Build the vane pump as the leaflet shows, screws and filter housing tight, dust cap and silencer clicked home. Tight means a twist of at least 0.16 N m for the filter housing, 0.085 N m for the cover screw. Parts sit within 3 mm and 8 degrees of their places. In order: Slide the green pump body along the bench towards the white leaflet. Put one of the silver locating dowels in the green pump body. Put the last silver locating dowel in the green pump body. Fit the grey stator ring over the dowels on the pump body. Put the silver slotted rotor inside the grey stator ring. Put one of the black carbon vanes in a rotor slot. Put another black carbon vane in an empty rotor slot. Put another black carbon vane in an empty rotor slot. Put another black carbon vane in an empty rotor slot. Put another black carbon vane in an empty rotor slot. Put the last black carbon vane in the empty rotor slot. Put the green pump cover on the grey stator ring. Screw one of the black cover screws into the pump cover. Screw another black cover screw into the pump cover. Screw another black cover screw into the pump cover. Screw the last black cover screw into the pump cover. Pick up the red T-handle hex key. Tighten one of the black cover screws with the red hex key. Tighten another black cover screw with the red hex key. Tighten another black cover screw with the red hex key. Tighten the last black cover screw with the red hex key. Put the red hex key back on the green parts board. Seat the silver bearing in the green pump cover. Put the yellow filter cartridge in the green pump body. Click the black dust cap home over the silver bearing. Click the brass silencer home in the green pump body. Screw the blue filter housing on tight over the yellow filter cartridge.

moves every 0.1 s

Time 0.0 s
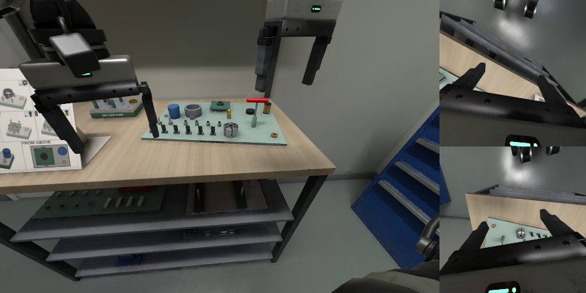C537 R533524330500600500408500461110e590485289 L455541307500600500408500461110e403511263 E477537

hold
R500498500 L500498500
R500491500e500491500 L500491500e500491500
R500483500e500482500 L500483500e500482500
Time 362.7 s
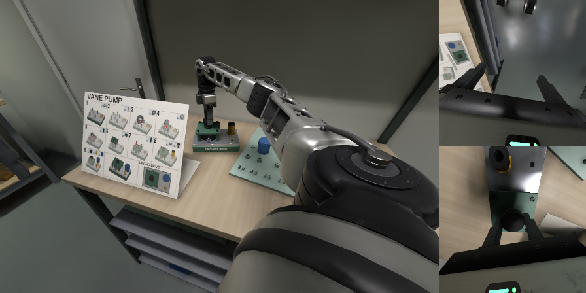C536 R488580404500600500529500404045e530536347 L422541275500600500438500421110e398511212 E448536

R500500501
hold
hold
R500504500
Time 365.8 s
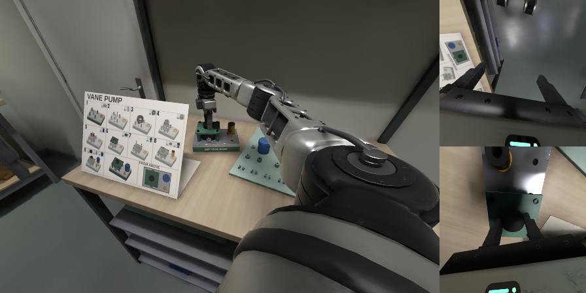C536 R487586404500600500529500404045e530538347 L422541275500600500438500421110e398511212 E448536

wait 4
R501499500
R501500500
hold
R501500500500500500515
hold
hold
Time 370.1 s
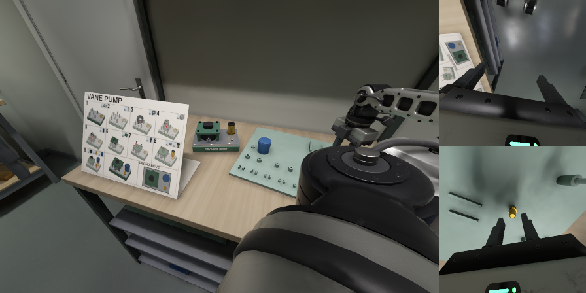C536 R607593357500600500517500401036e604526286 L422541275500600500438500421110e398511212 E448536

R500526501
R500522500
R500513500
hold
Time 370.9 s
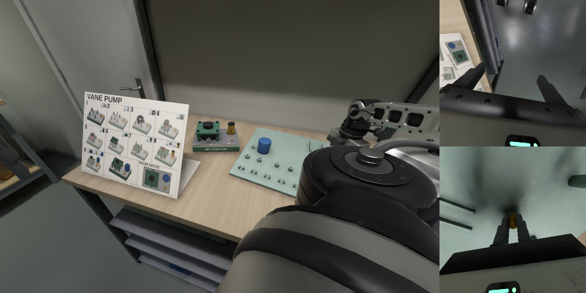C536 R607602357500600500517500401016e604529288 L422541275500600500438500421110e398511212 E448536

hold
hold
hold
R500485500
R497472501e500492495
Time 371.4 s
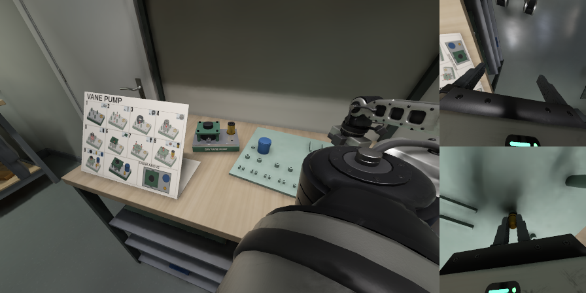C536 R607598358500600500517500401016e604528287 L422541275500600500438500421110e398511212 E448536

R482469503e499491499
R464475508500501500500e498493505
R448480512
R440484514
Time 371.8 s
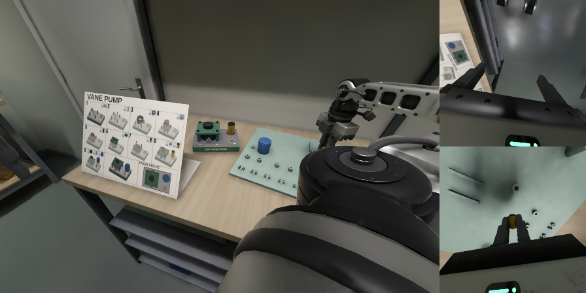C536 R591588361501600500516500401016e603525290 L422541275500600500438500421110e398511212 E448536

R436488515e491497528
R436491516500501501500e489503532
R437493519e485506538
R437496522500501500500e480508543
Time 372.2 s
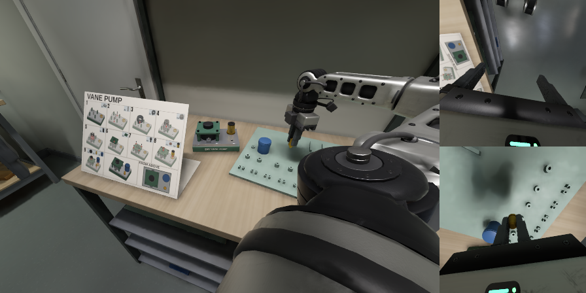C536 R564584369500600500515500401016e599525303 L422541275500600500438500421110e398511212 E448536

R438499525500501500500
R439502528
R441504530500501500500
R442506531
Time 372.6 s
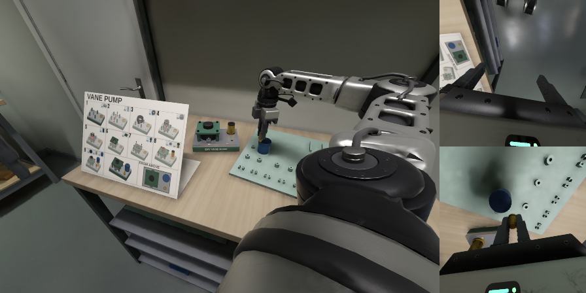C536 R538585381501600499514499401016e586530323 L422541275500600500438500421110e398511212 E448536

R443509532
R445511532501501500500
R454513527
R467514519
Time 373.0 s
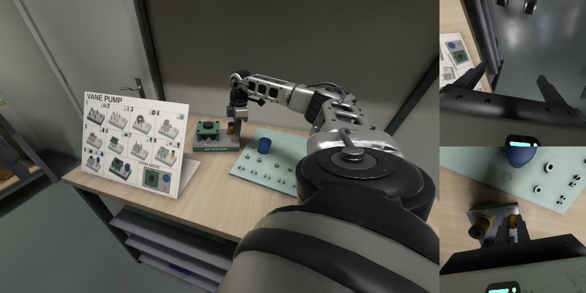C536 R517590393501600499513499401016e566538338 L422541275500600500438500421110e398511212 E448536

R483509511
hold
hold
R501500499
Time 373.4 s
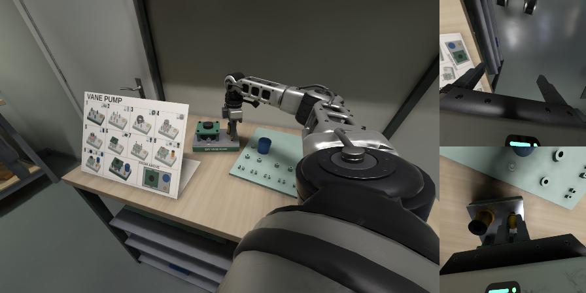C536 R514591395501600500513500401016e561540341 L422541275500600500438500421110e398511212 E448536

hold
hold
hold
R500503500
R500506501
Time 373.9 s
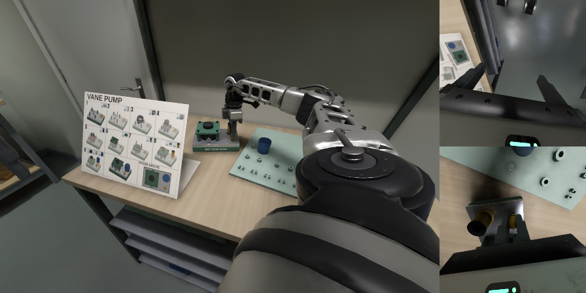C536 R514592395501600500513500401016e561540341 L422541275500600500438500421110e398511212 E448536

R500508501
R500507500
hold
hold
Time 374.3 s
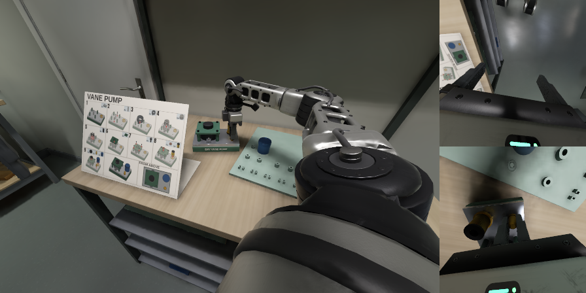C536 R514595395501600500513500401016e561540340 L422541275500600500438500421110e398511212 E448536

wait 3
R500503500
R500507500
R500509500
R500508500
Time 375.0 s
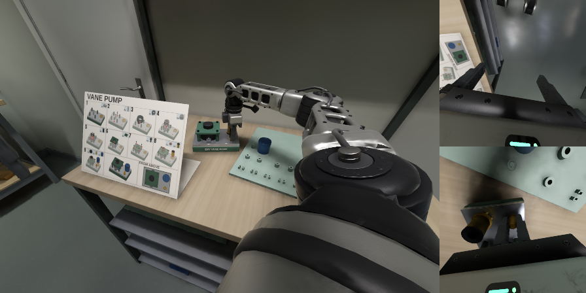C536 R514597395501600500513500401016e561540341 L422541275500600500438500421110e398511212 E448536

hold
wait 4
R501504500
R501502500
R501500500
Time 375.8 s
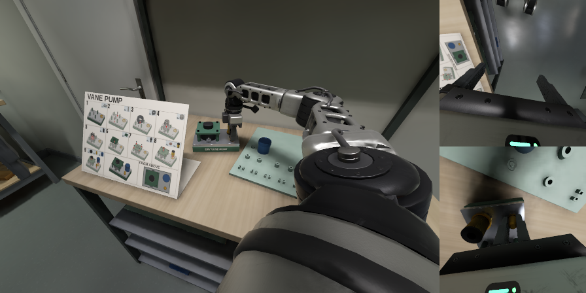C536 R514597395500600500513500401016e561540341 L422541275500600500438500421110e398511212 E448536

R500499500
R500498500
hold
R501497500
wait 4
R500498500
R500499500
hold
R501499500500500500514
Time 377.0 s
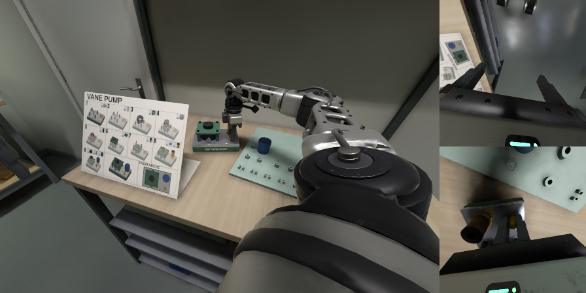C536 R514597395501600500513500401016e561540340 L422541275500600500438500421110e398511212 E448536

hold
R500500500
hold
hold
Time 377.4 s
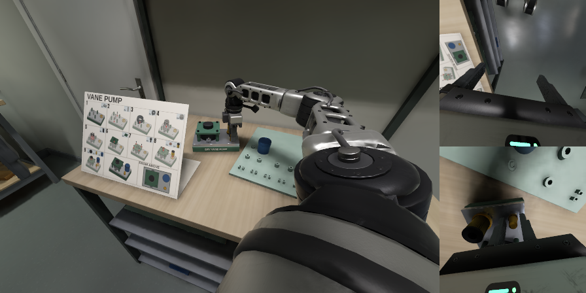C536 R514596395500600500513500401030e561540340 L422541275500600500438500421110e398511212 E448536

hold
R500486500
R501473500500497500500
R507476498500478500500
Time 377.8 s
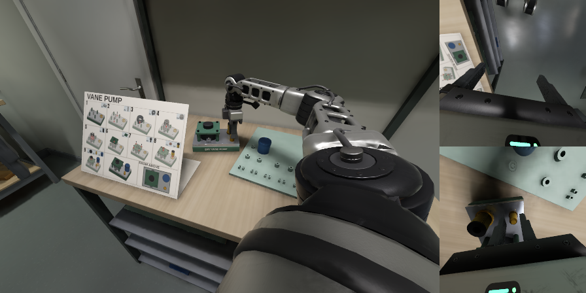C536 R514591395501600500514500401030e561539340 L422541275500600500438500421110e398511212 E448536

R515487496500458500500
R519495495499447500500
R520498495499445500500
R520499495500445500500
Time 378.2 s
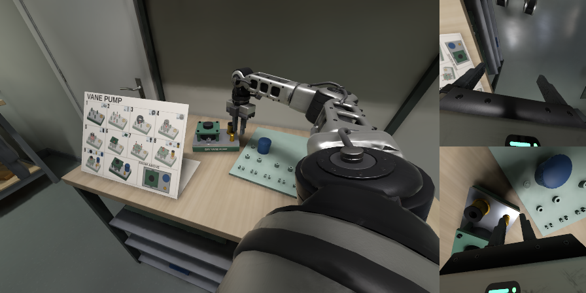C536 R521587393501600500574499433030e567537338 L422541275500600500438500421110e398511212 E448536

R520499495500446501500
R521500495500446500500
R521500495500445500500
R520500495500445500500
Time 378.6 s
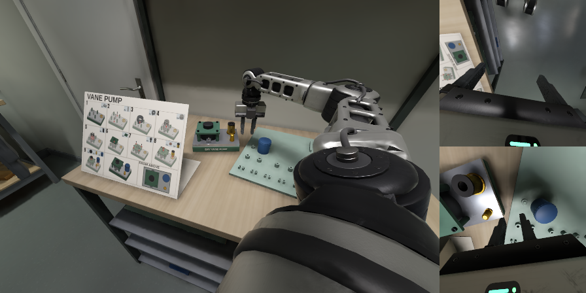C536 R530587391500600500600500507030e574534334 L422541275500600500438500421110e398511212 E448536

R520501495500445500540
R521501495499445500540e514495490
R521501495499445500527e514497490
R520501495500446500500e513497489
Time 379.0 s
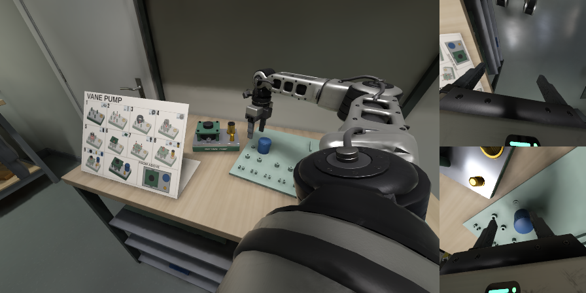C536 R539587389500600500565500576070e580532329 L422541275500600500438500421110e398511212 E448536

R520501495500446500500e512495489
R521501495500446500500e512496489
R519501495500450500500
R511501497500469500500
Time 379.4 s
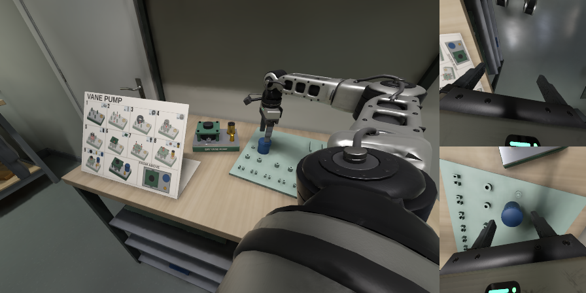C536 R547588387500600500493500600075e585530325 L422541275500600500438500421110e398511212 E448536

hold
R500500500500498500500
hold
hold
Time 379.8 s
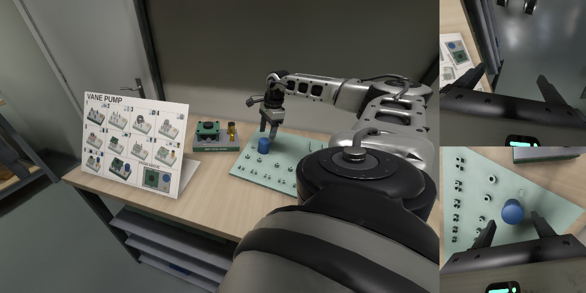C536 R548588386500600500483500598075e585530324 L422541275500600500438500421110e398511212 E448536

hold
R500511500
R500522500
R500525500
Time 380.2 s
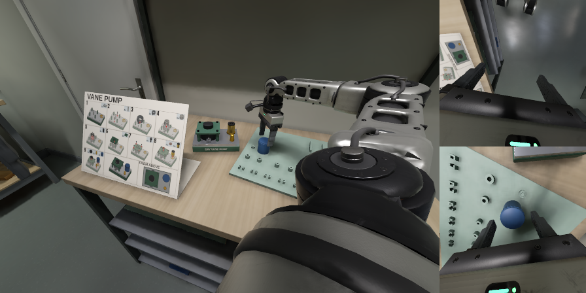C536 R548594386500600500483500599075e585530324 L422541275500600500438500421110e398511212 E448536

R500520500
R500512500
hold
hold
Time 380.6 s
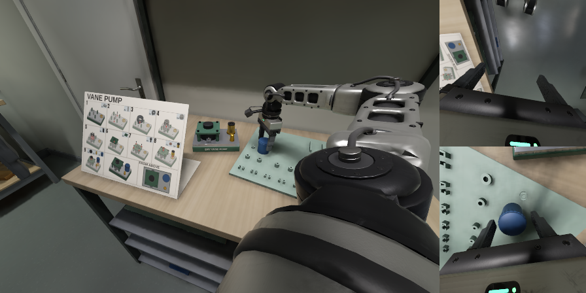C536 R548598386500600500483500599075e584530325 L422541275500600500438500421110e398511212 E448536

R500500500500500500460
R500500500500500500460
R500500500500500500460
R500500500500500500490
R500500500500500500490
R500500500500500500490
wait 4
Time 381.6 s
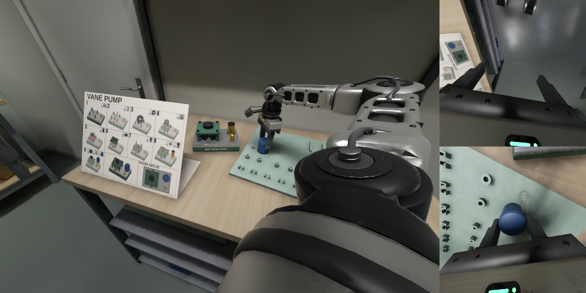C536 R548598386500600500483500599053e584530325 L422541275500600500438500421110e398511212 E448536

R500493500
R500485500499498500500
R496474503500486500500
R490467508500473500500
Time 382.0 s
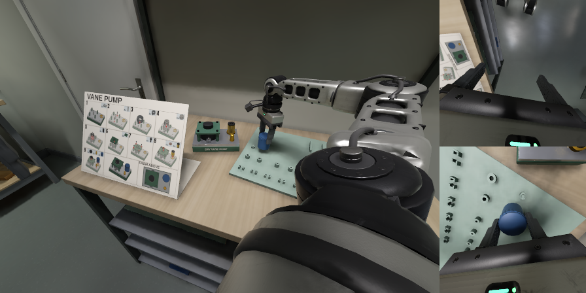C536 R547590387500600500470500595053e584530325 L422541275500600500438500421110e398511212 E448536

R478465516500461500500
R467467524500454500500
R459474530500451500500
R456481533500450500500
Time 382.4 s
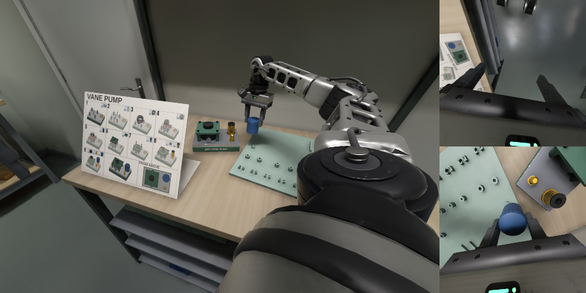C536 R533578398499600499417500556053e572535335 L422541275500600500438500421110e398511212 E448536

R455486534501450500500e440505529 Le500500500
R456489533501452500500
R463495528501459500500
R472502520501469499500
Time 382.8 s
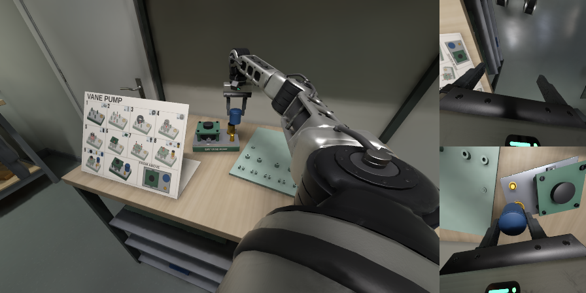C536 R516574410499600498400499495053e546535345 L422541275500600500438500421110e398511212 E448536

R486503511502483499500
hold
R501500501
hold
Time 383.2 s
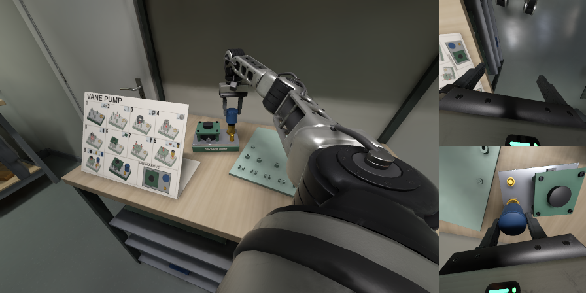C536 R514575412500600500401500486053e540534346 L422541275500600500438500421110e398511212 E448536

hold
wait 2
R500503501
R499507501
R499515500
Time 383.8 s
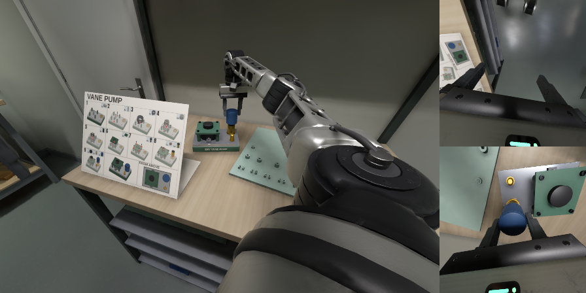C536 R514576412500600500401500486053e540535346 L422541275500600500438500421110e398511212 E448536

R500521500
R501525500
R500523500
R500514500
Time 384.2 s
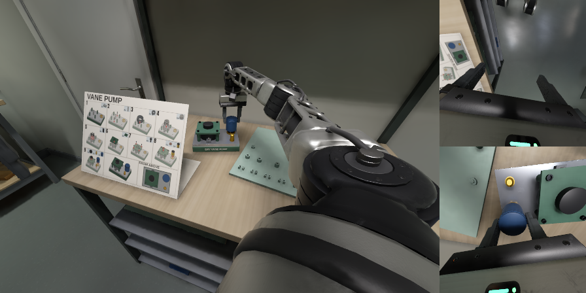C536 R514586412500600500401500486053e542539346 L422541275500600500438500421110e398511212 E448536

hold
hold
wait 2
R500500500
R499501499
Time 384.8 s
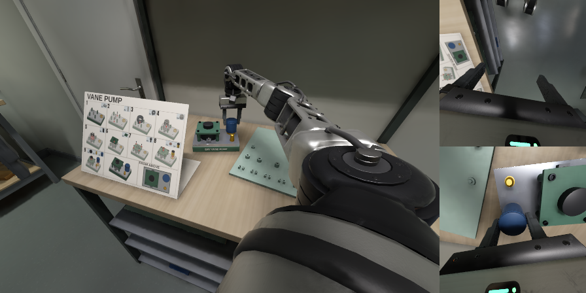C536 R514587412500600500401500486053e542539346 L422541275500600500438500421110e398511212 E448536

hold
R500501500
R501502500
R500503500
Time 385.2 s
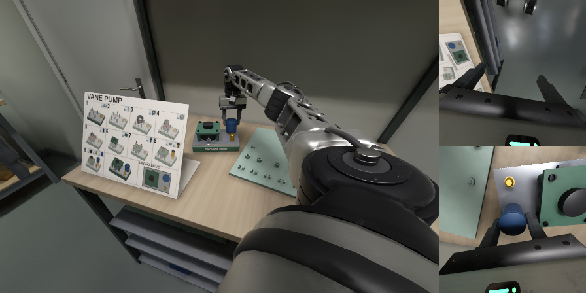C536 R514588412500600500401500486053e542539346 L422541275500600500438500421110e398511212 E448536

R500503500
R500503500
R500502500
hold
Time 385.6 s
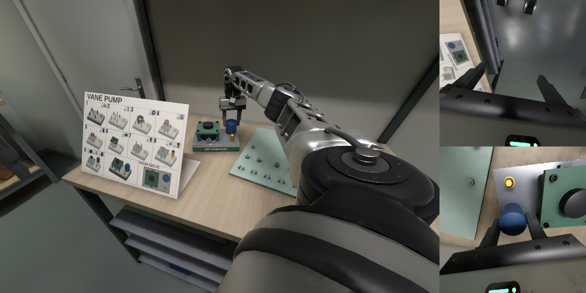C536 R514589412500600500401500486053e542540346 L422541275500600500438500421110e398511212 E448536

hold
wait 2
R500501500500524500500
R500502500500548500500
R500502500500559500500
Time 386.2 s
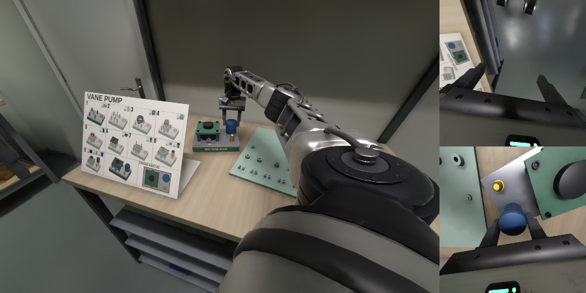C536 R514589412500600500405500530053e542540346 L422541275500600500438500421110e398511212 E448536

R500502500500559500500
R500502500500560500500
R500502500500560500500
R500502500500560500500
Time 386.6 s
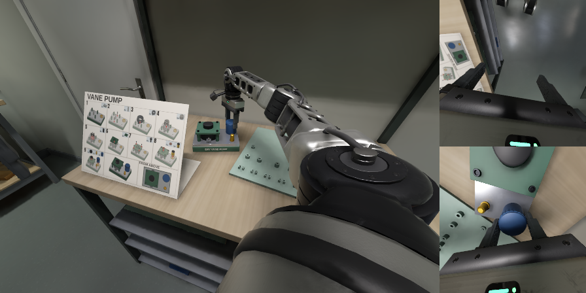C536 R514589412500600500462500592053e542540346 L422541275500600500438500421110e398511212 E448536

R500502500500560500500
R500502500500560500500
R500502500499560500500
R500502500499559500500
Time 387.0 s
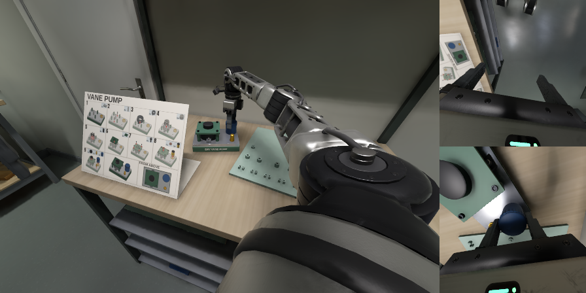C536 R514589412500600500546500589053e542541346 L422541275500600500438500421110e398511212 E448536

R500502500500559500500
R500502500500560500500
R500502500499560501500
R500502500500560501500
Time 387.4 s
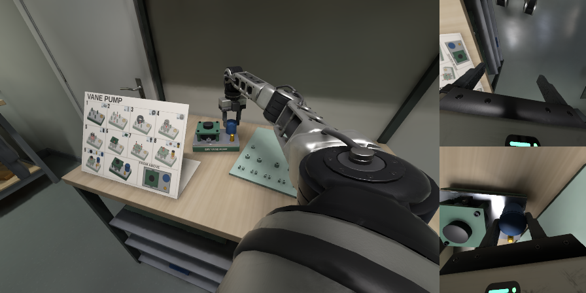C536 R514589412500600500598500522053e542541346 L422541275500600500438500421110e398511212 E448536

R500502500500560501500
R500502500499560501500
R500502500500560501500
R500502500500560501500
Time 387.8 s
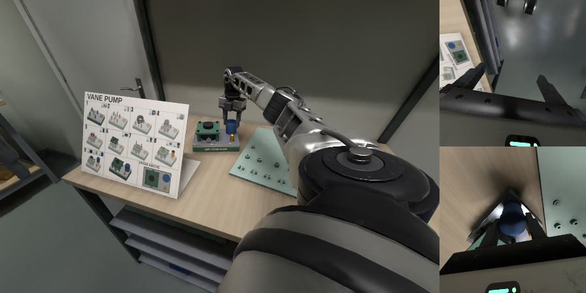C536 R514589412500600500579500439053e542542346 L422541275500600500438500421110e398511212 E448536

R500502500500560501500
R500502500500560501500
R500502500500560501500
R500502500500560501500
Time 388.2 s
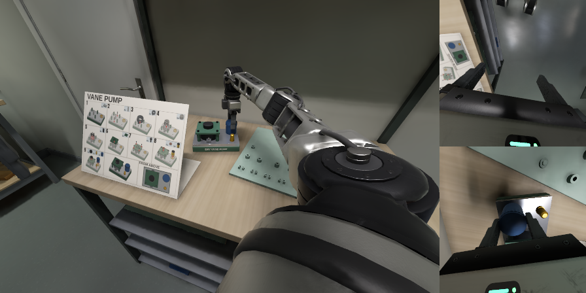C536 R514589412500600500503500400053e541542346 L422541275500600500438500421110e398511212 E448536

R500502500500560501500
R500502500500560500500
R500502500500556500500
R500502500500535500500
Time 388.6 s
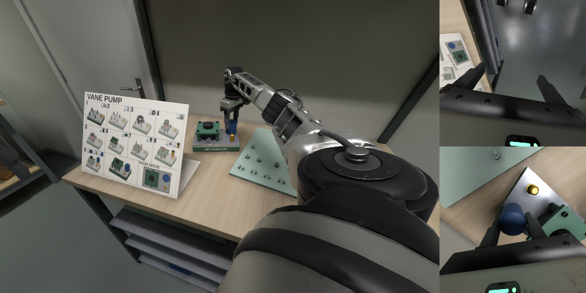C536 R514589412500600500430500429053e541543346 L422541275500600500438500421110e398511212 E448536

R500502500500513500500
hold
hold
R500502500500500500500
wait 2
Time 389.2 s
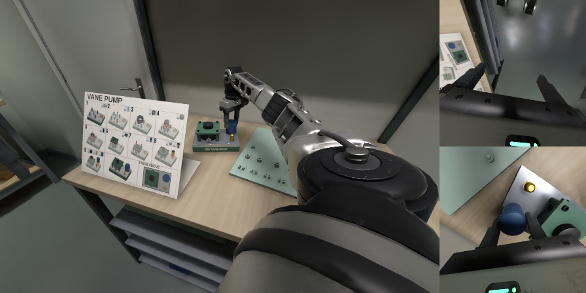C536 R514589412500600500426500433053e541543346 L422541275500600500438500421110e398511212 E448536

R500502500500499500514
R500502500500499500511
hold
hold
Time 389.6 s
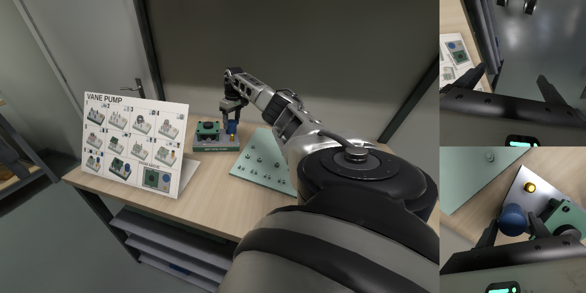C536 R514590412500600500426500432064e541543346 L422541275500600500438500421110e398511212 E448536

R500500500500487500500
R500500501500463500500
R500499501500446500500
R500499500500440500500
